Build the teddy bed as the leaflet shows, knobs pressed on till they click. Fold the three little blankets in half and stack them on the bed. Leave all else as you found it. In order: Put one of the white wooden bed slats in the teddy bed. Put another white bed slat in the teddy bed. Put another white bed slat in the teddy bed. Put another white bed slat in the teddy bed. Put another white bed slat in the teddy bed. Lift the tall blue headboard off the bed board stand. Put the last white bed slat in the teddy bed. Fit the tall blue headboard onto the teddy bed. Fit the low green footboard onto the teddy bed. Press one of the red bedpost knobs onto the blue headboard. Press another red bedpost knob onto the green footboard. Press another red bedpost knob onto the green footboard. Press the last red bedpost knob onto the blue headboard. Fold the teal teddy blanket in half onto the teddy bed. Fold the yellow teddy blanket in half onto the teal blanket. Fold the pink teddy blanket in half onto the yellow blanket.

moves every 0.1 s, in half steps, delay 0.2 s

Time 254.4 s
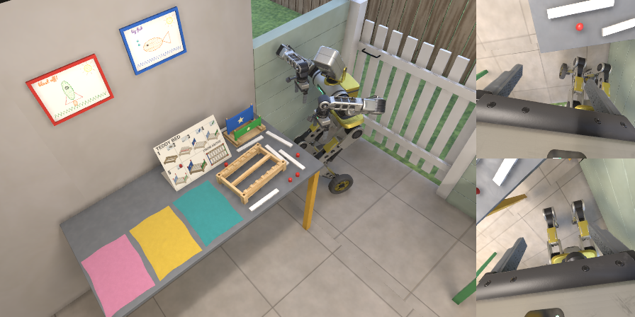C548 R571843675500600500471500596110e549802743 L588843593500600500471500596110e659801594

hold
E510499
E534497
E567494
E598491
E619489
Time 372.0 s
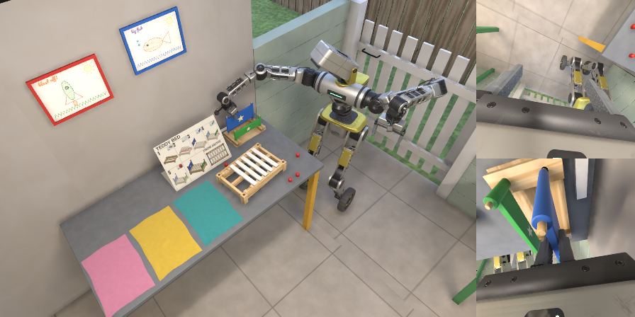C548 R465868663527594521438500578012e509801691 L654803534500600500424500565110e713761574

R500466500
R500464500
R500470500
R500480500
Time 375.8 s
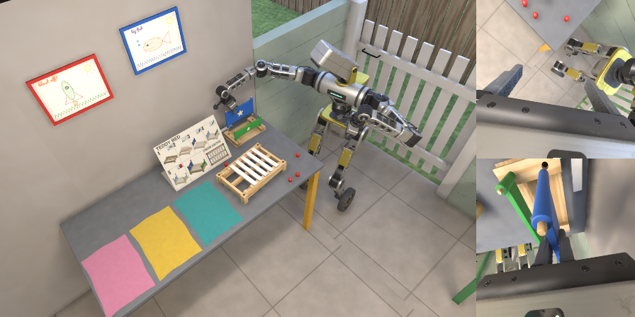C548 R465857663527594521438500578012e509797692 L609814557479594527537482591110e683801535

L481504515476524490500e460454506
L484504512478520489500e463456509
L489502509482518490500e471458512
L492500504484514491500e478468510
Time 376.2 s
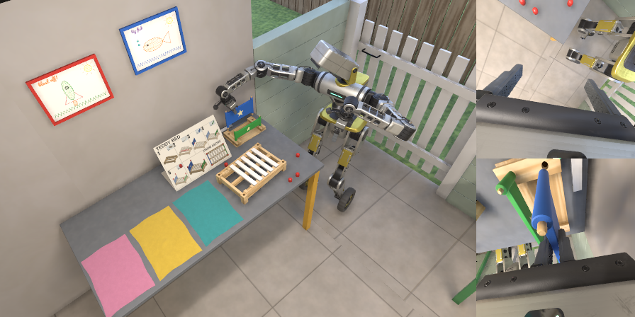C548 R465857663527594521438500578012e510797692 L603814561492599512555494583110e672790536

L495500503487510494500
L496502501491508495500e490484505
hold
hold
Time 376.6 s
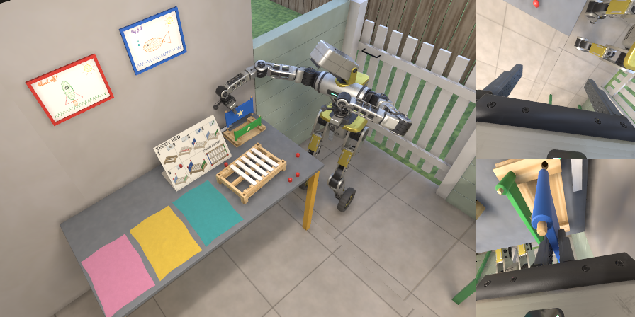C548 R465857663527594521438500578012e510797692 L602815562499600501563499577110e667783538

hold
R501490498 L498500499500500500460e501494503
R503478499 L497500501500500500460e503488505
R503462497 L499500504500500500460e503488505
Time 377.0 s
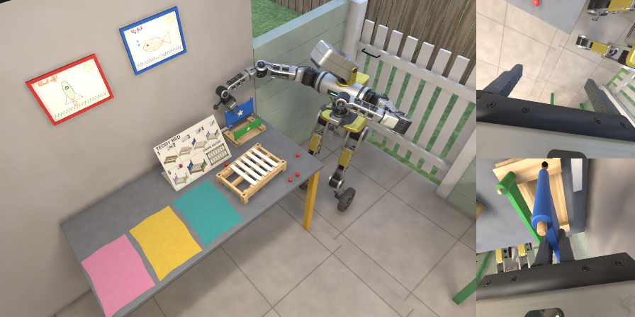C548 R465857663527594521438500578012e509797692 L601815562500600500564500577110e666782538

R506450494 L497502503500500500465e503488505
R515438486
R526434479501504498500 L495502503
R541450465501514498500 L494502505
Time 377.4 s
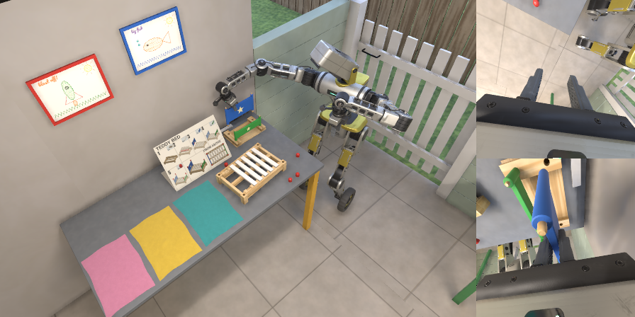C548 R466848661527594521438500578012e510795692 L601815562500600500564500577045e666779539

R554474450500524500500 L494504505
R560488443500528500500 L492504504
R563494440501528498500 L492504504
R565496441501528498500e502492501 L492504506
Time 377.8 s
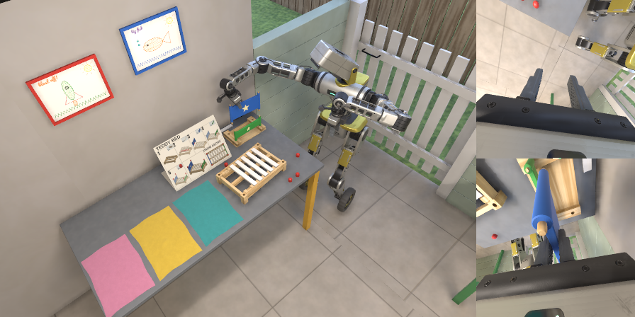C548 R476839653529594518448500586012e511791694 L599816563500600500564500577045e665779539

R565498441501528498500e503490499 L490506505
R565498441501528498500e501494496 L489506507
R565498439501528498500e501494492 L489506507
R567498441498528499500e502490494 L487506507
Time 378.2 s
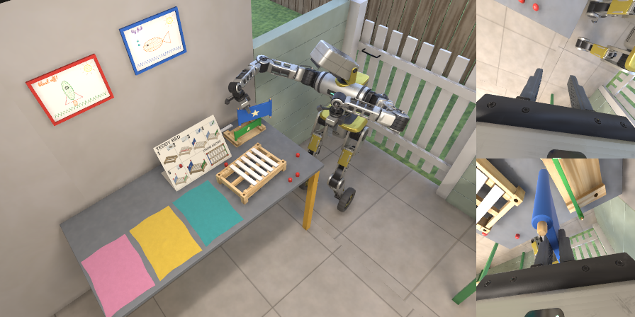C548 R491838640532594512468499595012e511790694 L597817564500600500564499577045e663779540

R568498444498528499500 L487506508
R569498446501528498500 L487506508
R571500449501528498500 L487506508
R573500450498526499500 L487506508
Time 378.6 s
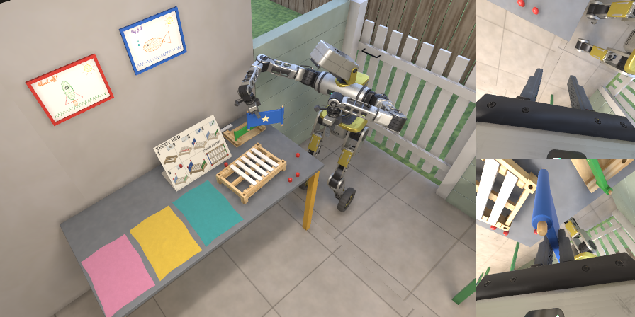C548 R505838627534594504489499599012e512788693 L594818566500600500564500577045e660779540

R572500451498526499500 L487506508
R573500454499528497500e503484484 L489506509
R574500452499528497500e504480480 L489506507
R572500451501528498500e504478474 L490506505
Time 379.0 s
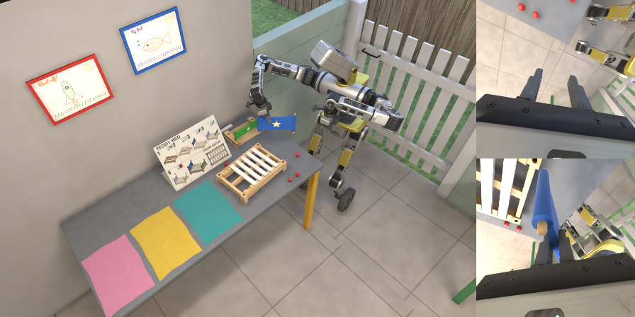C548 R521838616534594497509500600012e512787690 L591820568500600500564500577045e657779540

R572500451500528500500 L490506505499500502500
R572500451498528499500 L492504506
R571500453498526499500 L494504506
R571500453499526497500 L492504504
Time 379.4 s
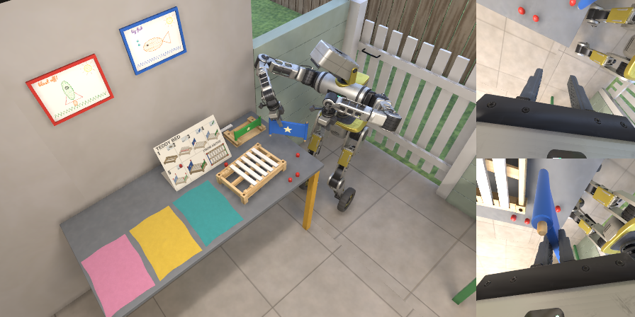C548 R538838606532594490531499595012e513782684 L589821569500600500564500577045e654779541

R572500451499528497500e515470452 L492502504
R569500453500528500500e521464448 L494502505
R566500456500526500500e524466449 L497502503
R556500461498522499500e523472455 L497502501
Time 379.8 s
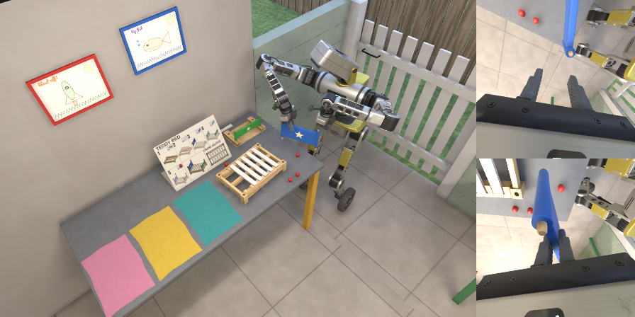C548 R554839596530594484550499587012e515776674 L587821570500600500564500577045e653779541

R545500470499516497500e520478464 L497502503
R532498479499512497500e516484476
R519498487498508499500e511492485
R508498494
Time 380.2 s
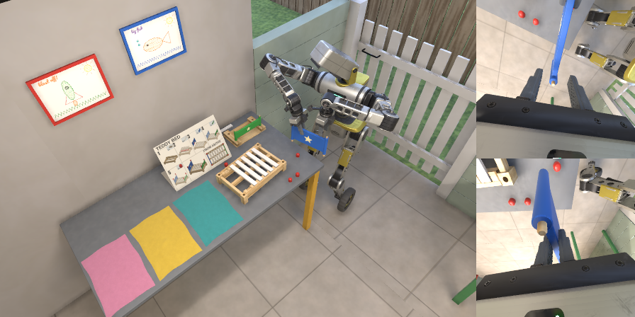C548 R565839588527594479563499578012e520770664 L587822571500600500564500577045e652779541

hold
hold
L498510499
L497522501
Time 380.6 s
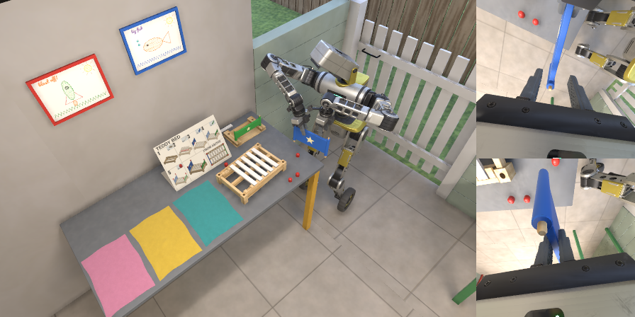C548 R567839587526594478565500576012e522768662 L587822571500600500564500577045e652779541

L497536501
L497546501
L497546501e497514495
L497544501
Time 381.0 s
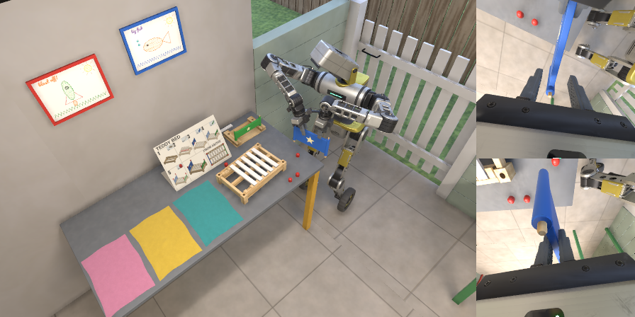C548 R567839587526594478564500576012e522768662 L586828571500600500564500577045e651781540

L497540501
L497538501
L500530500
L500520500
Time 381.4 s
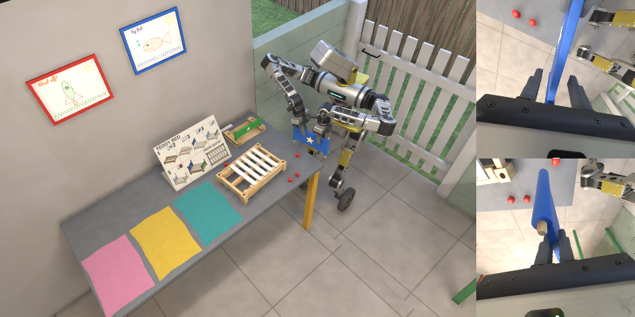C548 R567839587526594478564500576012e522768662 L586838571500600500564500577045e650785539

L500510500
hold
hold
hold
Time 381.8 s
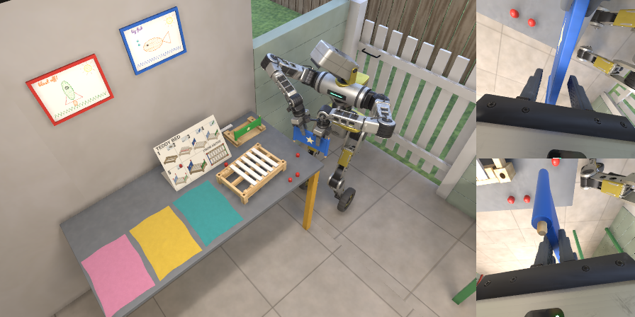C548 R567839587527594478564500576012e522768662 L586842571500600500564500577045e650787538

L500500500500500500460
L500500500500500500460
L500500500500500500463
hold
hold
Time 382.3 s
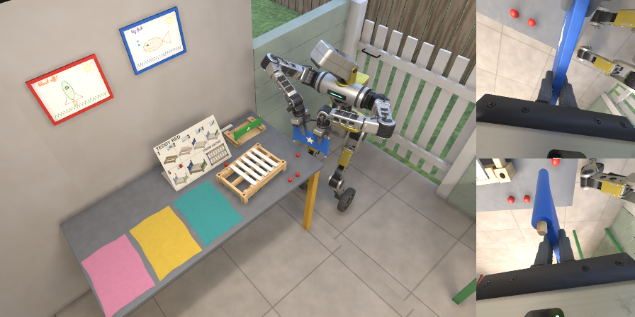C548 R567839587526594478564500577012e522768662 L586842571500600500564500577012e650787538

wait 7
R502500501500500500524
hold
hold
R500500500
